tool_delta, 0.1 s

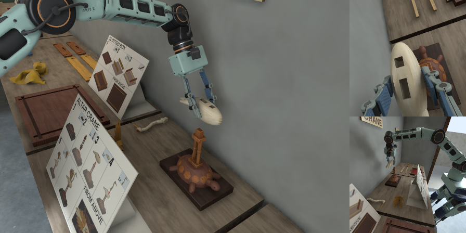R 117 420 703, 39 86 -34, -81 14 -57, 52. Base. Camera 691, 3 55 84, 100 -6 0

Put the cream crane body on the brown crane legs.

R506516507500500500491 B500500500
